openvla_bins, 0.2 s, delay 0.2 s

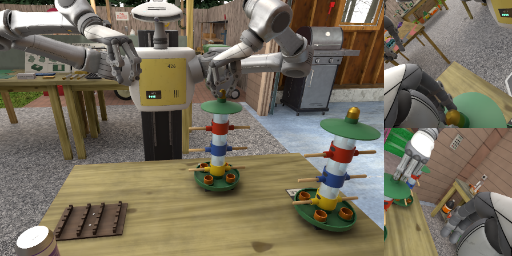R -177 -140 628, 21 94 26, 82 -2 -58, 38, tips 14 24 134, 26 78 135, 7 78 136, -11 43 71. L 92 -105 687, -1 91 40, 99 7 -11, 12, tips 16 -36 133, 25 -69 136, 6 -59 132, -11 -45 61. Base. Camera 513, 1 -91 -41

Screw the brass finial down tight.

128 128 128 128 128 128 93 128 128 128 128 128 128 128 128 128 128 128 128 128 126 128 129 128 127 33 128 129 129 128 127 129 127 127 128 128 128 128 128 128 128
